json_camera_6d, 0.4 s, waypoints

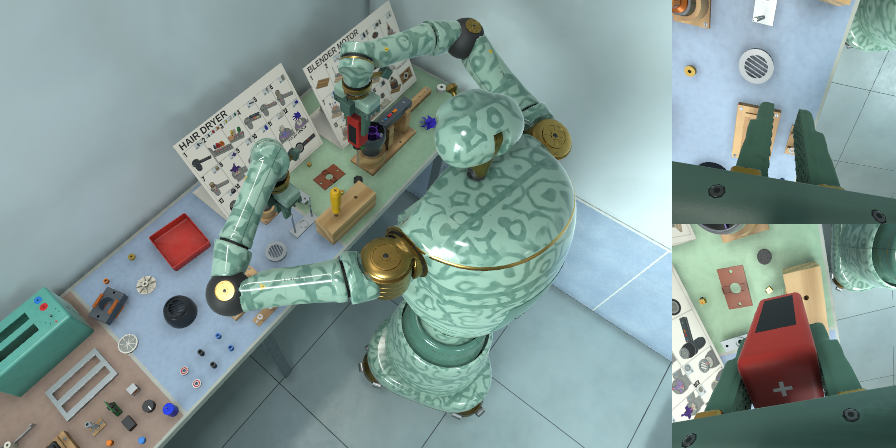R 54 -254 1200, 4 51 86, 73 57 -37, 42. L -133 -33 1162, 4 50 86, 75 56 -36, 18. Base. Camera 2029, -4 -50 -86
{"right": {"position": [0.054, -0.254, 1.200], "rotation": [0.679, -0.646, 0.347, 0.733, 0.571, -0.371], "gripper": 0.042}, "left": {"position": [-0.133, -0.033, 1.162], "rotation": [0.663, -0.660, 0.352, 0.747, 0.560, -0.358], "gripper": 0.018}, "base": [0.000, 0.000, 0.000]}

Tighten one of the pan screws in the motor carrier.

{"right": {"position": [0.068, -0.377, 1.223], "rotation": [0.679, -0.648, 0.347, 0.733, 0.571, -0.369], "gripper": 0.031}, "left": {"position": [-0.133, -0.034, 1.162], "rotation": [0.663, -0.660, 0.353, 0.747, 0.560, -0.358], "gripper": 0.018}, "base": [0.000, 0.000, 0.000]}
